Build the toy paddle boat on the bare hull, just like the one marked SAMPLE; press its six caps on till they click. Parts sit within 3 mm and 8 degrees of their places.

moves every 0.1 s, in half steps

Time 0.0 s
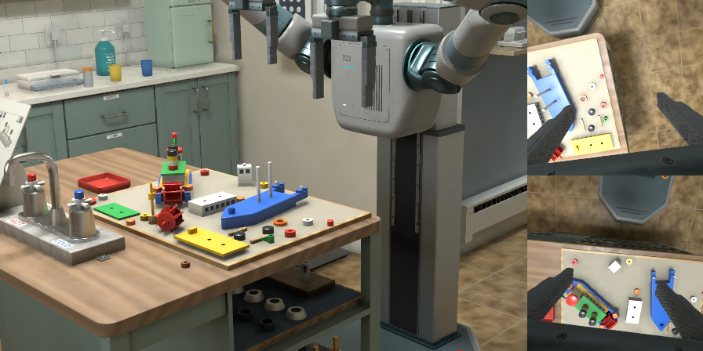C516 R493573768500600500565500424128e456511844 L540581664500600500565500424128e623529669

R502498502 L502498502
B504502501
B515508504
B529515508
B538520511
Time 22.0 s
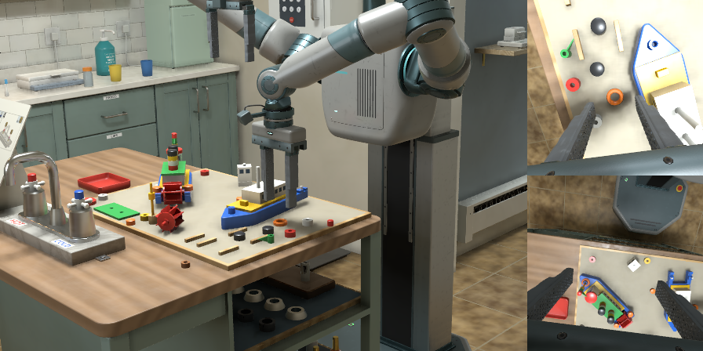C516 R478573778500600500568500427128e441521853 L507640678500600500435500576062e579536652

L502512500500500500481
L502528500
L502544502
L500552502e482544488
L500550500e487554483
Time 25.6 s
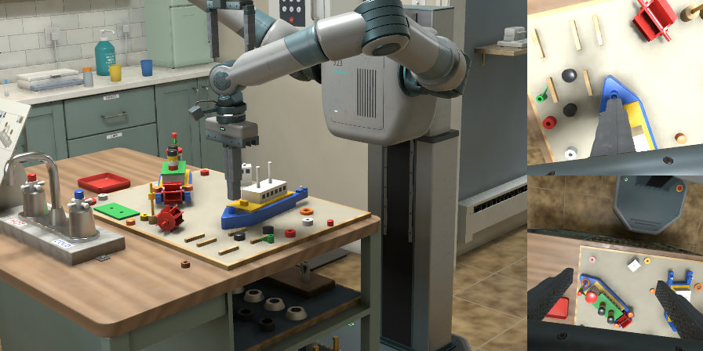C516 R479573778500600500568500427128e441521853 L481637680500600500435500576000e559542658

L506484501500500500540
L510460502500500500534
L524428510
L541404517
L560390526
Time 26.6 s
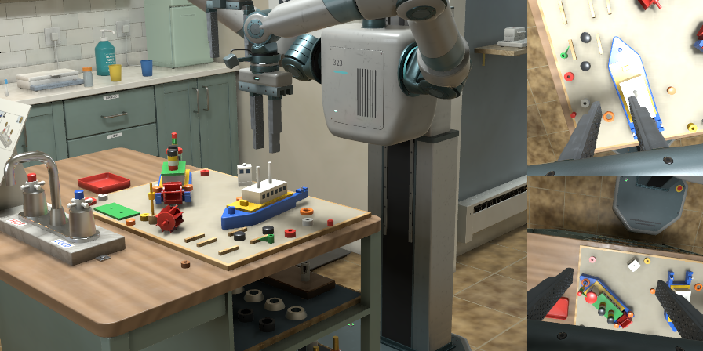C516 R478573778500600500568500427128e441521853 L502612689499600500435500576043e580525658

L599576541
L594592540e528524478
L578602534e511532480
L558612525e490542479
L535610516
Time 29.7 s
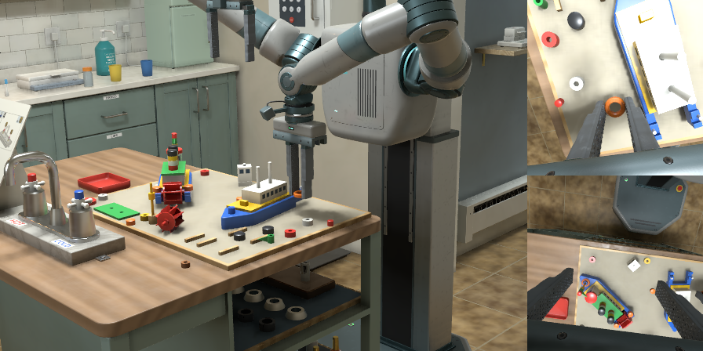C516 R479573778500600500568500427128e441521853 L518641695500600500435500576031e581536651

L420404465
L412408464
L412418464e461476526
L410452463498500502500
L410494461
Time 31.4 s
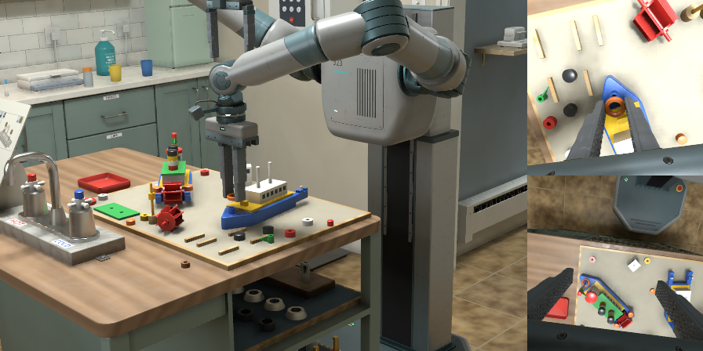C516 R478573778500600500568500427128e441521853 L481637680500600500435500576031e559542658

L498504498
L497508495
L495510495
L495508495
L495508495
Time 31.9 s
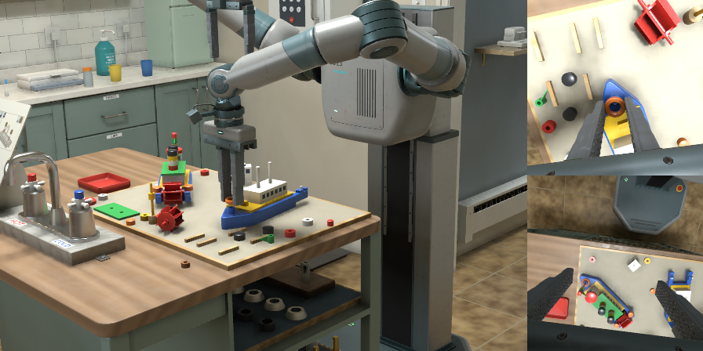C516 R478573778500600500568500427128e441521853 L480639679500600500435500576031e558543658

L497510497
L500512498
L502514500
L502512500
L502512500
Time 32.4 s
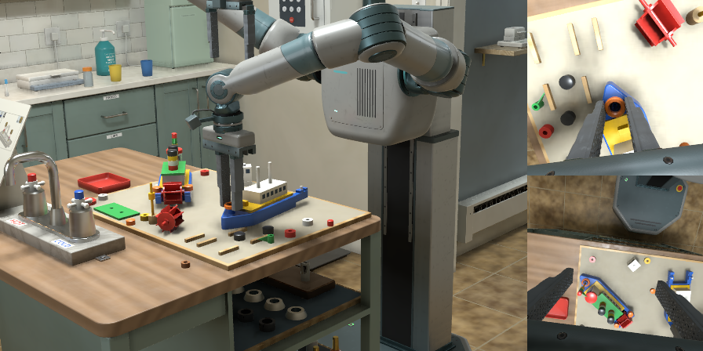C516 R478573778500600500568500427128e441521853 L480642678500600500435500576031e557545658

L502512500
L502512498
L502514500
L502510500
hold
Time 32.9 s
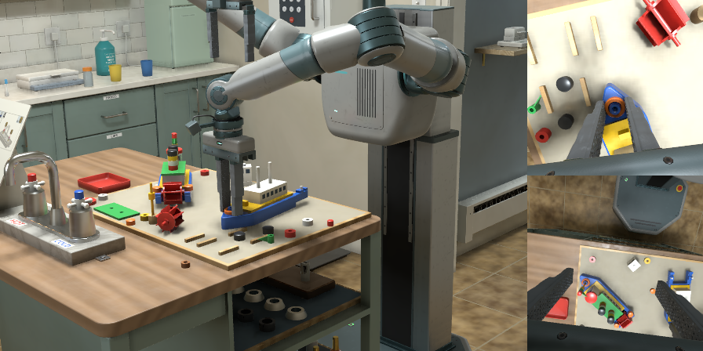C516 R478573778500600500568500427128e441521853 L479645678500600500435500576031e557547658

hold
L504500501
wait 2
R486510482500490500460 L502500500500500500510
R468522462500476500460 L502496500500500500509
R441540435500460500460 L502472498
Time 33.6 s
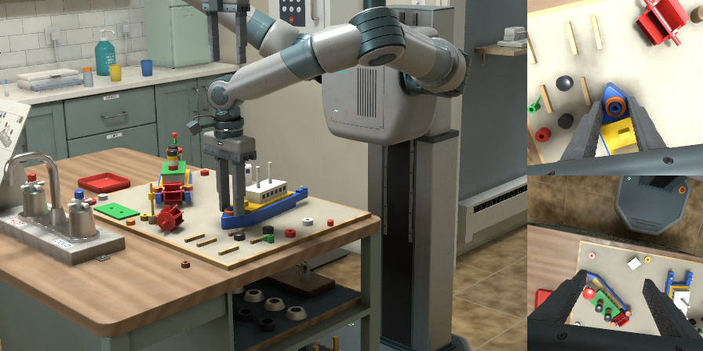C516 R475575775500600500574500433088e440522851 L480645678500600500435500576040e557547658

R424550417500448502481 L508446494
R414558409500442502500e462552430 L534426467e545460490
R413558405500440502500e467552429 L565424439
R411558402498440502500e471552428 L592434412
R411558402498440502500e474554426 L604446401
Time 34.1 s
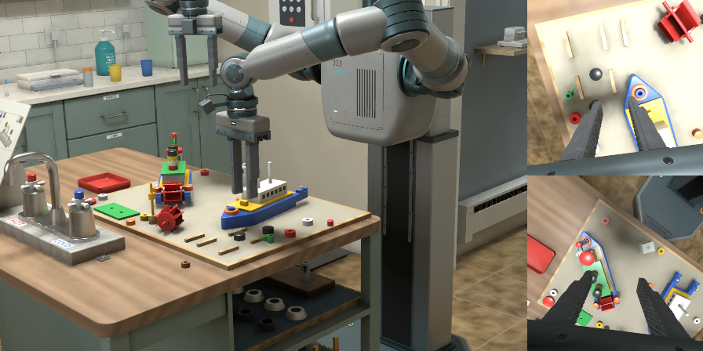C516 R458586758501600501594499465069e432533837 L488632670500600499435500576040e568540654

R409560402498438502500e476554423 L607454397
R407562403497438503500e481554422 L608458395
R407562403497438503500e486552417 L605458397
R409560404497440503500e490552416 L607458397
R409560404497440503500e495548411 L607458397
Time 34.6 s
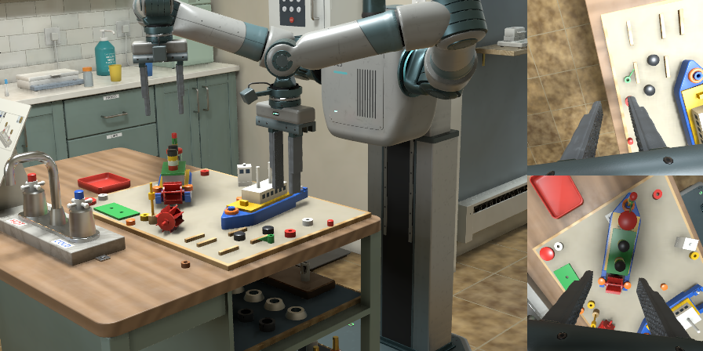C516 R436601735501600501599499514069e428544820 L512622645499600500435500576040e594539647

R410564406497440503500 L607458397
R418578416497446503500 L605458397
R428596426498454502500 L605456399
R438612437498460502500 L605456399e576510499
R443622442500464502500 L605456399e569508501
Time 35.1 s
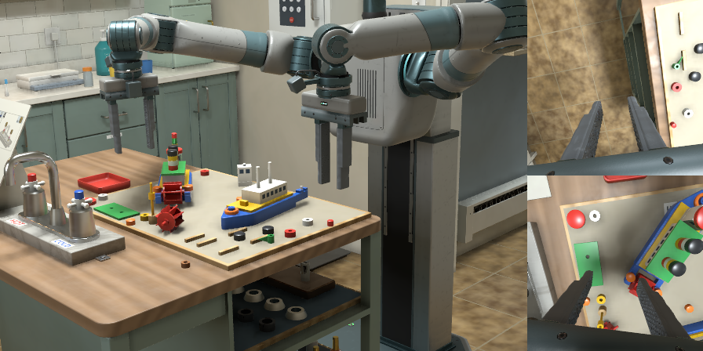C516 R421617719502600501589498546069e428556804 L532614625499600500435499576040e616541645

R447624445497464503500 L605456399e559508503
R448622447497466503500 L602458402e551508503
R457604455497472503500 L589464415
R466580468498478502500 L570472436
R480546481 L541482462
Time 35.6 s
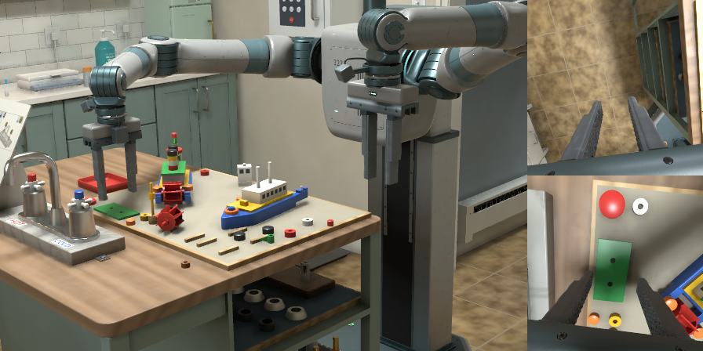C516 R411642709501600501576499565069e429571792 L552607605499600500435499576040e628543645

R489520493498494502500
hold
hold
hold
hold
hold
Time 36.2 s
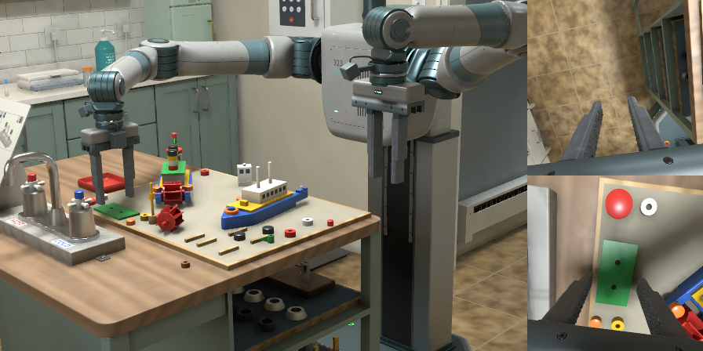C516 R410644707500600500574500567069e430572791 L554606602500600500435500576040e628543645

R500498502
R499498504 L499496506
hold
R499498504
hold
hold
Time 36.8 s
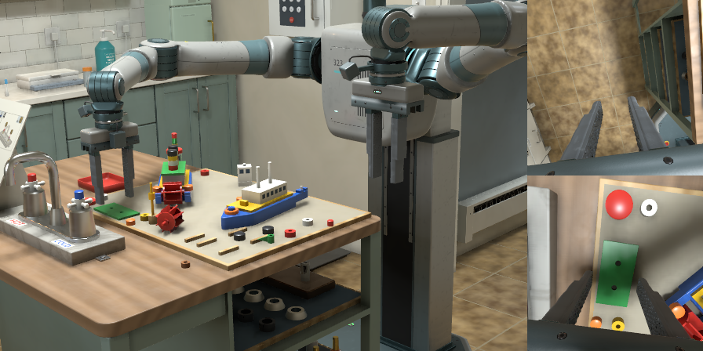C516 R410644708500600500575500567069e430572791 L554605603500600500435500576040e628543645

R501514504
R503530505
R503542505e502520492
R503540505
R502526502
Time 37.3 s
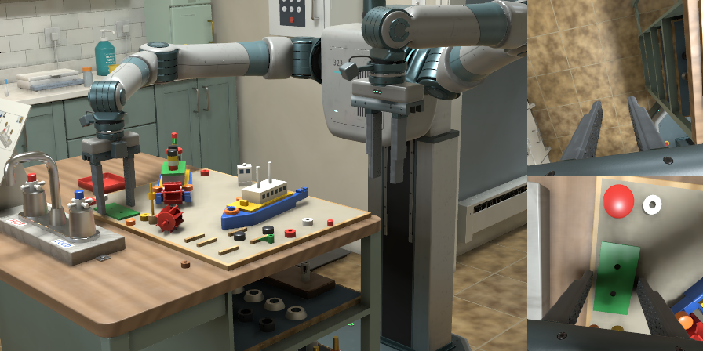C516 R410650708500600500575500567069e429575791 L554606602500600500435500576040e628543645

hold
hold
hold
R501498504500500500460
R501498504500500500460
R501498504500500500460
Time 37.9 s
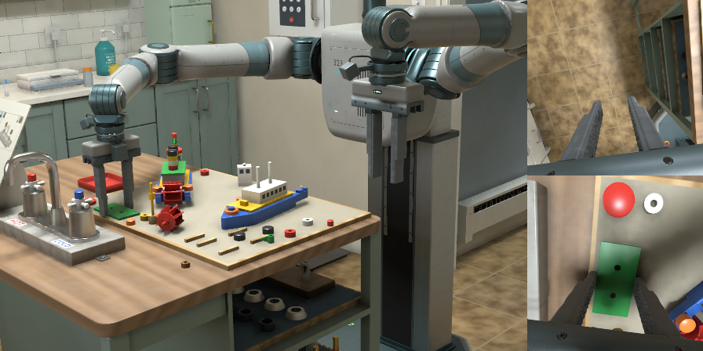C516 R410652708500600500575500567057e429576791 L554605602500600500435500576040e628543645

R499498504500500500490
R502494502500500500490
R508472502500502500490
R520446500500508500500
R547420500500522500500
R576406499500534500500e505444505
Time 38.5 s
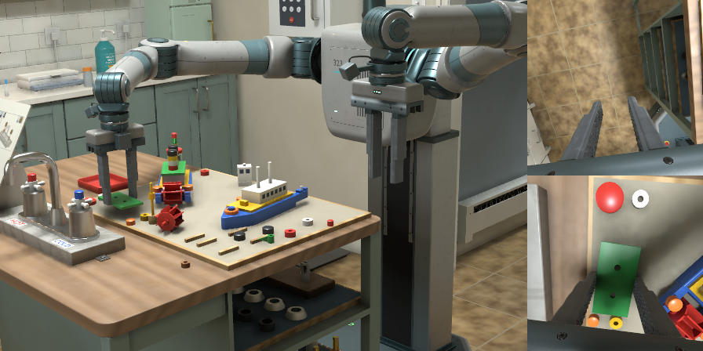C516 R414643708500600500579500561057e429572792 L554606602500600500435500576040e628543645

R599400496500544500500
R612402496500548500500
R622416497500554498500
R628430496500558498500
R637452494500562498500e522454474
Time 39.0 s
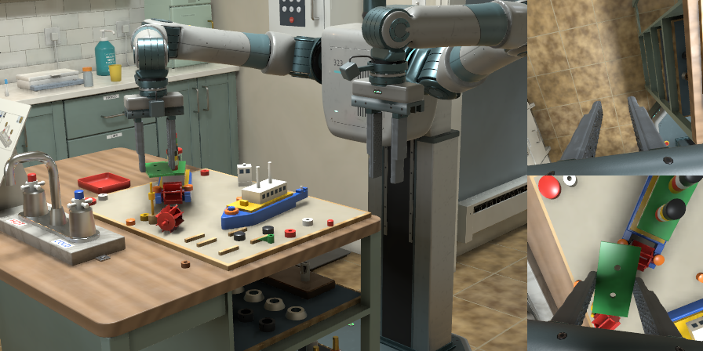C516 R439625706499600500596501527057e431559792 L554605602500600500435500576040e628543645

R643468493500564498500
R649480495500564498500
R649482495499566496500
R649482495498566498500
R647484494498566498500e543464444
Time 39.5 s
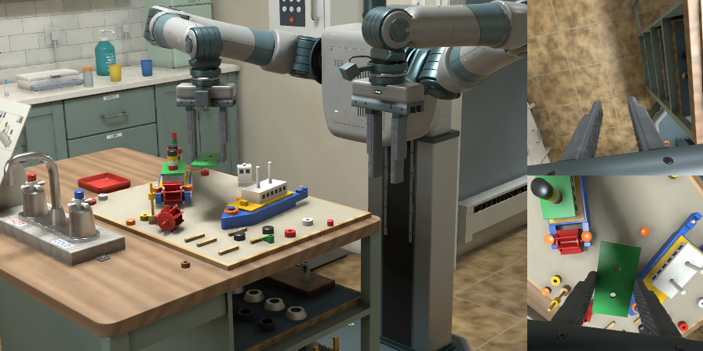C516 R470620704499600500598501479057e437551784 L554606602500600500435500576040e628543645

R649488495500566498500e551460438
R645488494500564498500e555462437
R626492498500556498500e549470445
R597494497498544498500e540478458
R557496501498526498500
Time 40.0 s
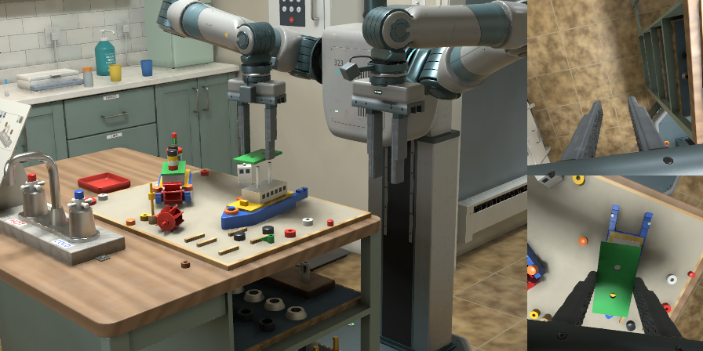C516 R495619702499600500583501444057e448542772 L554606602500600500435500576040e628543645

hold
R505498503500504498500
hold
hold
hold
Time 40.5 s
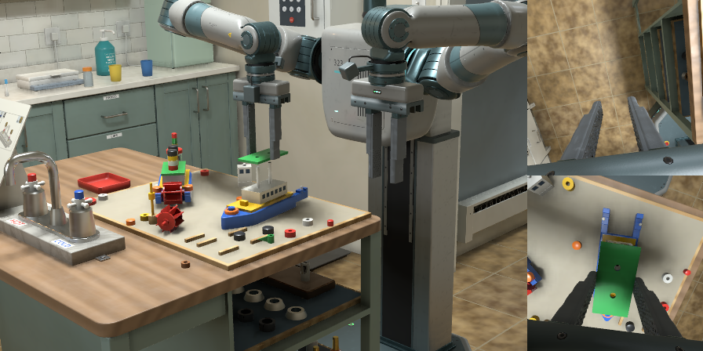C516 R498619702500600500579500439057e449542771 L554606602500600500435500576040e628543645

R502502502
R501508504
R501512504
R499512504
R499512504
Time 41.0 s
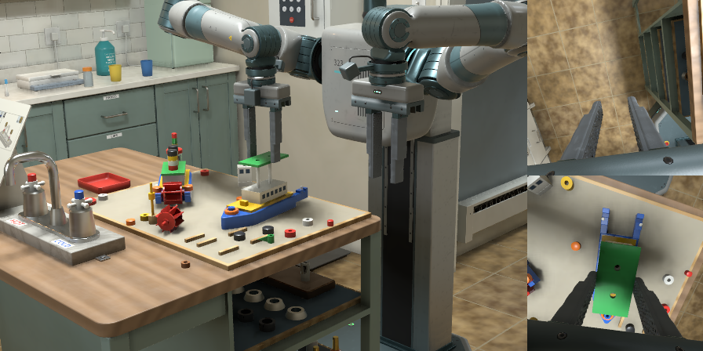C516 R498621702500600500579500439057e449543771 L554605602500600500435500576040e628543645

R499512504
R499512504
R500512502
R500514502
R502512502
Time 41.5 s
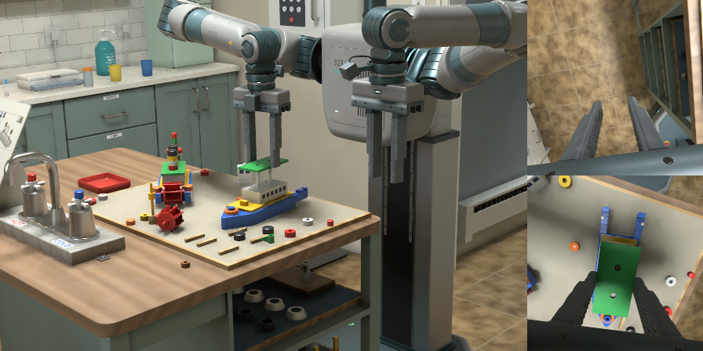C516 R498624702500600500579500439057e448545770 L554605602500600500435500576040e628543645

R501508504
hold
hold
hold
R500530502
R500560502
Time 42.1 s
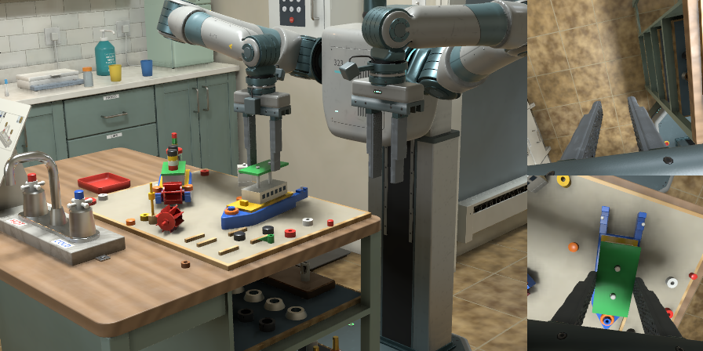C516 R498627702500600500579500439057e448546770 L554605603500600500435500576040e628543645

R502568502
R502550502
hold
R501508504
hold
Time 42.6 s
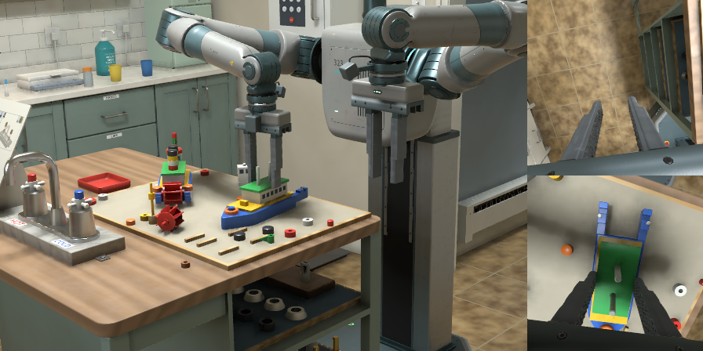C516 R498636702500600500579500439057e447552768 L554605603500600500435500576040e628543645

hold
hold
R500500502500500500510
R500500502500500500509
hold
hold
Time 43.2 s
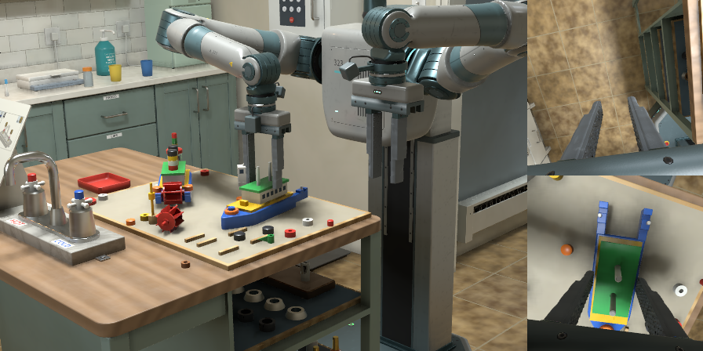C516 R498636702500600501579500439066e447552768 L554606602500600500435500576040e628543645

R502484502
R502458502e505474505
R499422504e508454512
R498390510e510438521
R488378526
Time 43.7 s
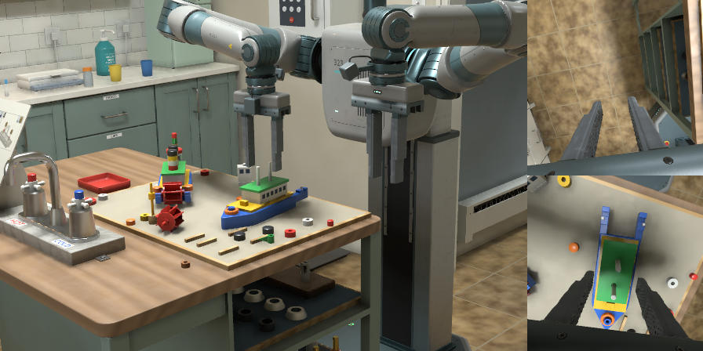C516 R498623702500600500579500439066e448545770 L554606602500600500435500576040e628543645

R476386552
R459418583
R445460609500498500500
R439498624e438502613
R436524629e437516617
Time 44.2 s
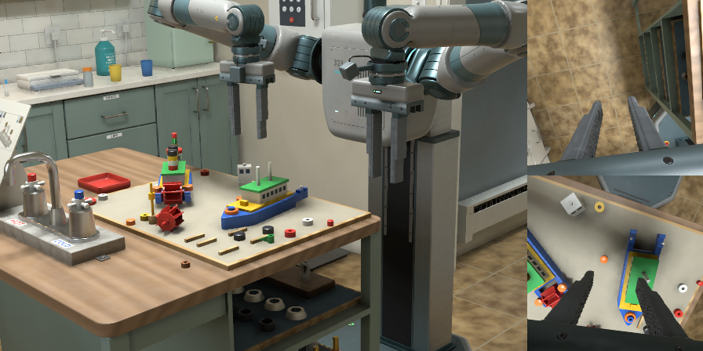C516 R488611721500600499580500440066e440538788 L554605603500600500435500576040e628543645

R436534629502498500500e440524620
R438538628502496500500e444534623
R438540628e451538626
R438540628e458540632
R438540628502498500500
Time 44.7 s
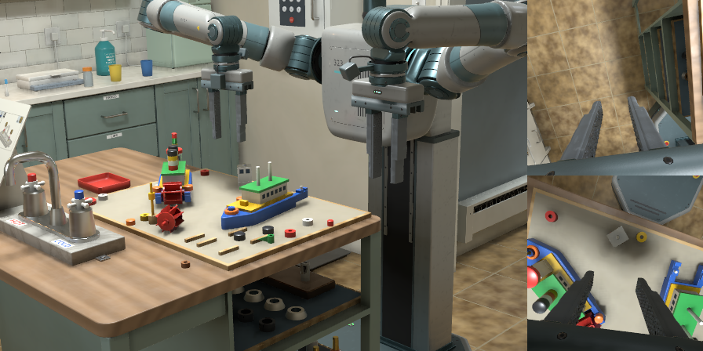C516 R475619748500600499581500441066e429544816 L554606602500600500435500576040e628543645

R437538627
R439548624502496500500
R443562616
R447578609
R450586604502498500500e501572623
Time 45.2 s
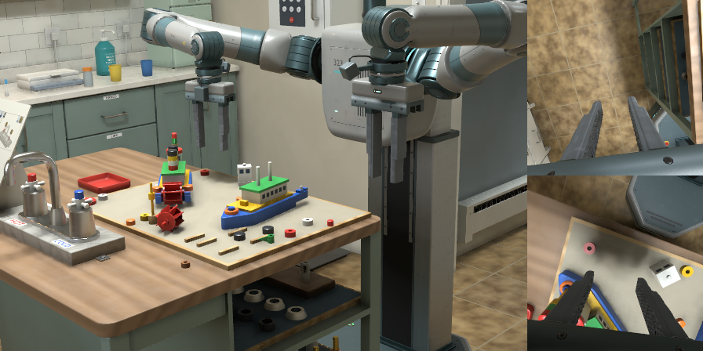C516 R462632773500600500582500443066e425556846 L554605603500600500435500576040e628543645

R457582593e508564610
R464570576500498500500e514548591
R476548552e513532560
R488524528e508516530
Re501510506
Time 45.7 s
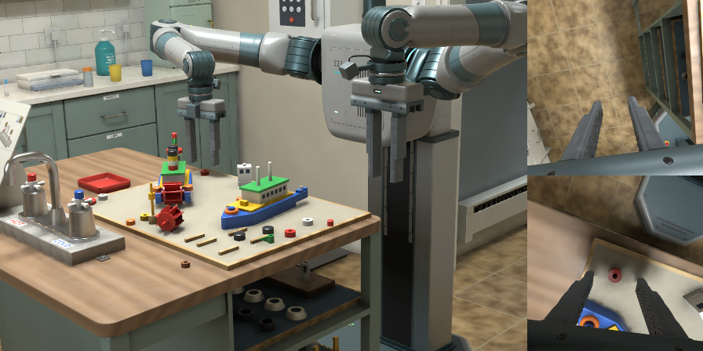C516 R456644786500600500583499444066e427566865 L554605603500600500435500576040e628543645

hold
hold
hold
hold
R502516502500500500469
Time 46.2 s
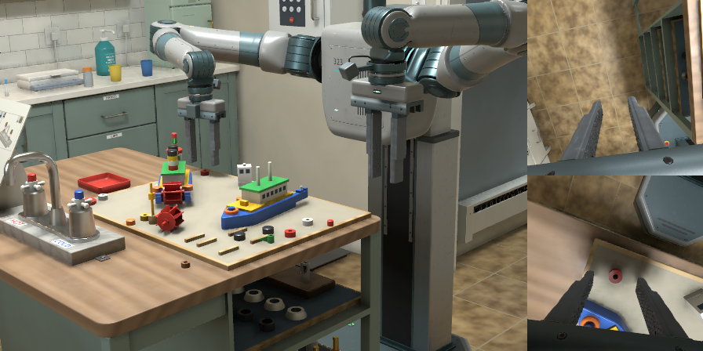C516 R456644786500600500583500444066e427567865 L554605603500600500435500576040e628543645

R502532500
R503542503
R502538500
R502524502
hold
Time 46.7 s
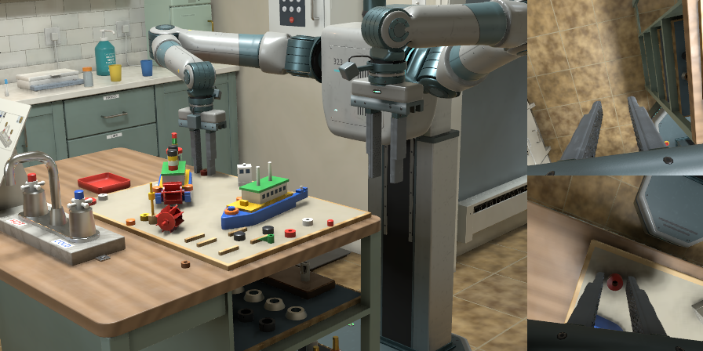C516 R456651786500600500583500444035e426570864 L554605603500600500435500576040e628543645

hold
hold
R500498502500500500465
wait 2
R502500500
R502496498
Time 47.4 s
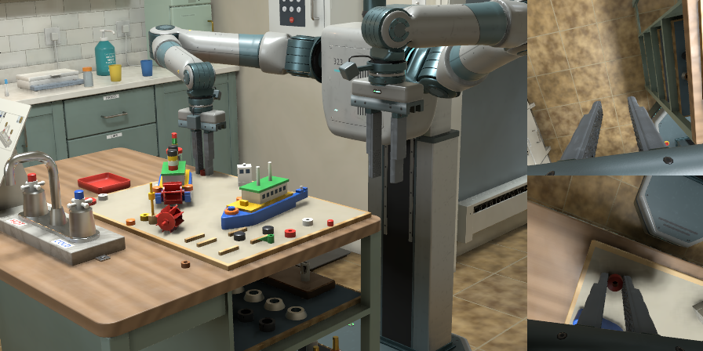C516 R456652786500600500583500444022e426571864 L554605603500600500435500576040e628543645

R508476492
R513454478
R530438447e488454428
R548438416e484444382
R561442393e485440349
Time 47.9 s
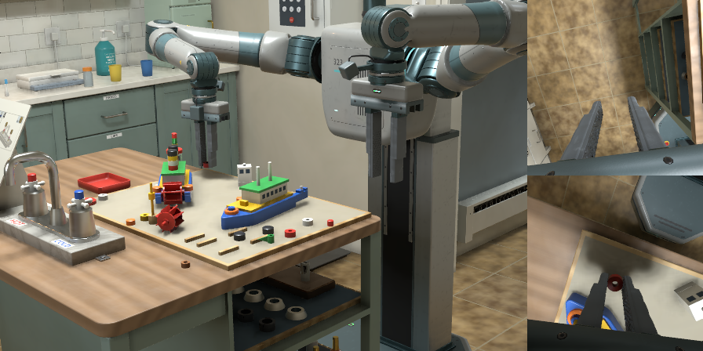C516 R459644780500600500583500444022e424564854 L554605603500600500435500576040e628543645

R568446382e493444339
R568450380
R568452380
R570456380
R570456380
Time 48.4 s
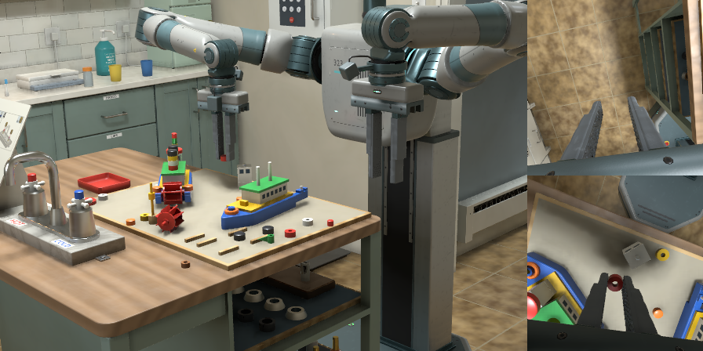C516 R474633752500600501583501444022e425553820 L554605603500600500435500576040e628543645

R570458379e540464359
R568458378e549464365
R568458378
R568458380
R568460380
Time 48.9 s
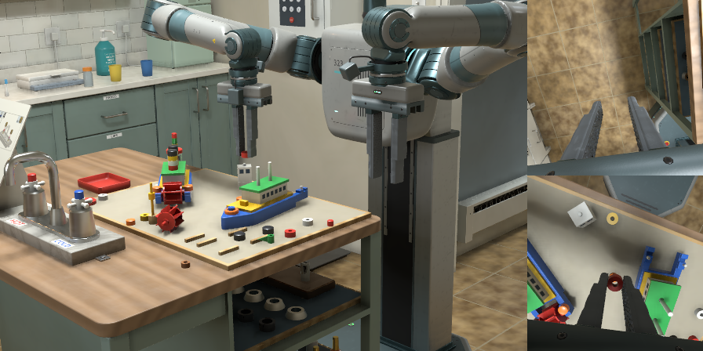C516 R489624726500600501583501444022e436546791 L554606602500600500435500576040e628543645

R565464383
R555474400
R544484422e551494427
R527492455
R513496480
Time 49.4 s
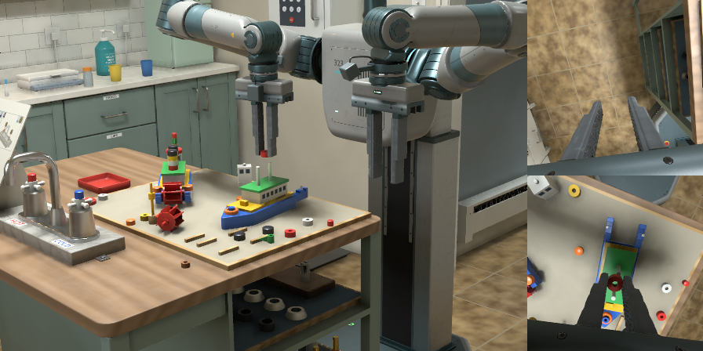C516 R500619705500600501583501444022e447543772 L554606602500600500435500576040e628543645

hold
hold
hold
hold
R501502506
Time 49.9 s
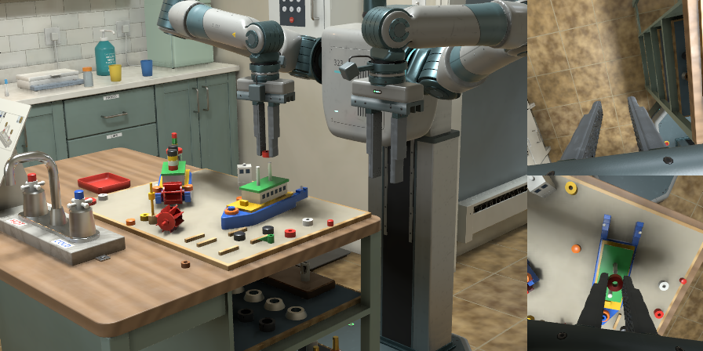C516 R500619704500600500583500444022e448543771 L554605603500600500435500576040e628543645

R502506509
R504508511
R506508512
R506508512
R506510512
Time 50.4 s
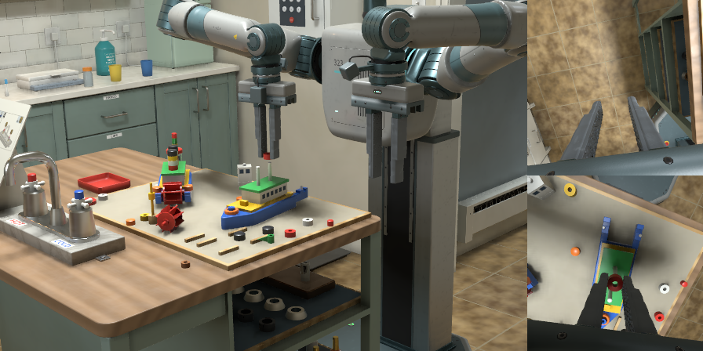C516 R501621706500600500583500444022e447544771 L554605602500600500435500576040e628543645

R504510509
R503512507
R501512504
R502514502
R500514502
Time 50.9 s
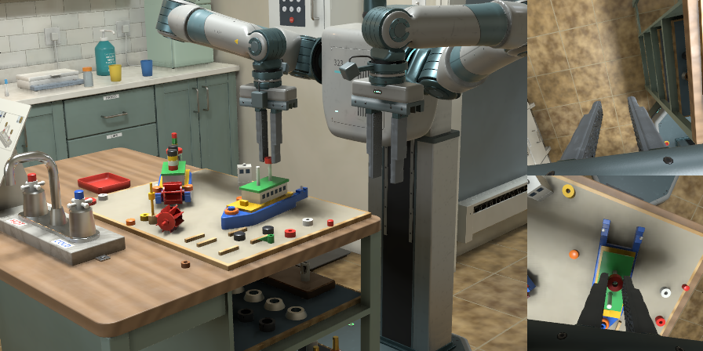C516 R501623707500600500583500444022e447545771 L554605602500600500435500576040e628543645

R500514502
R499512504
R499512504
R501512504
R502514502
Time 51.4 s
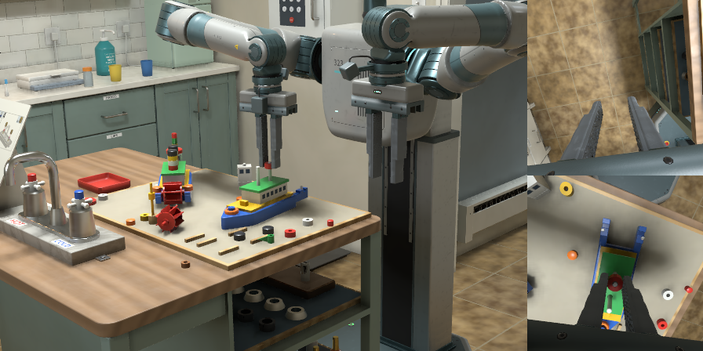C516 R501627707500600500583500444022e447547771 L554605602500600500435500576040e628543645

R502514502
R500512502
R499512504
R499512504
R501512504
